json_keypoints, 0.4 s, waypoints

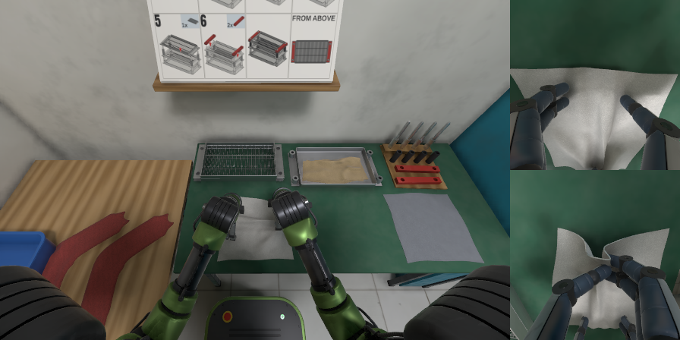R 412 -86 842, 0 0 -100, -100 0 0, 0, tips 0 13 137, 12 22 145, -12 17 144. L 405 74 822, -1 0 -100, 99 -16 -1, 74, tips 0 46 146, 12 -45 147, -12 -45 147. Base. Head 0 55. Camera 104 0 1573, 57 0 -82, 0 -100 0
{"right": {"points": [412.6, -85.7, 962.3, 422.2, -85.9, 842.2, 402.2, -85.9, 842.3], "thumb": [0.0, 13.2, 137.2], "index": [11.5, 21.9, 145.3], "middle": [-11.5, 17.2, 143.7]}, "left": {"points": [406.4, 74.3, 941.8, 451.1, 66.2, 821.3, 358.8, 81.6, 822.4], "thumb": [0.0, 45.7, 145.6], "index": [11.5, -44.9, 146.9], "middle": [-11.5, -45.2, 146.5]}, "base": [0.0, 0.0, 0.000], "head": [-0.001, 0.959]}

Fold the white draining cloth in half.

{"right": {"thumb": [0.0, 19.6, 133.2], "index": [11.5, 9.3, 141.2], "middle": [-11.5, 11.2, 141.4]}, "left": {"points": [406.5, 74.3, 936.2, 451.4, 66.2, 815.7, 358.7, 81.5, 816.7], "thumb": [0.0, 46.2, 144.8], "index": [11.5, -46.0, 146.6]}, "base": [0.0, 0.1, 0.000]}
